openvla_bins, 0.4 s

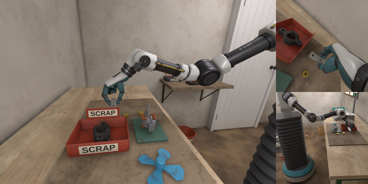R -110 43 561, -5 95 31, -98 1 -19, 19, tips 15 31 124, 24 65 125, 6 65 124, -10 40 60, -21 40 54. Base. Camera 307, 2 -95 -31

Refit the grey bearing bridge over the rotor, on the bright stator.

178 97 84 127 125 140 11 128 128 128 128 128 128 128 128 128 128 129 127 128 129 127 128 128 128
